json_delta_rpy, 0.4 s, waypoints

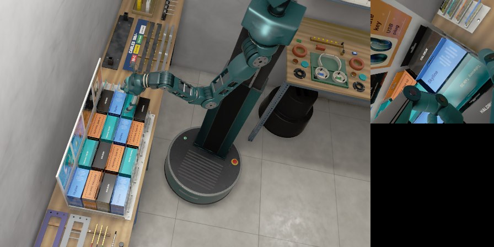R 330 -467 231, 15 -51 -85, -24 81 -53, 112, tips 0 28 102, 71 41 153, -71 41 153. Base. Camera 1162 0 1594, -52 -9 -85, -41 90 15

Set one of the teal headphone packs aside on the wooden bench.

{"arm": {"position": {"x": 1.0, "y": -2.3, "z": -63.5}, "thumb": {"thumb_x": 0.0, "thumb_y": -1.0, "thumb_z": -1.2}, "index": {"index_x": 0.3, "index_y": -0.3, "index_z": -0.1}, "middle": {"middle_x": -0.2, "middle_y": -0.3, "middle_z": -0.1}}, "base": {"forward": 0.1, "left": 0.0, "turn_left": 0.0}}
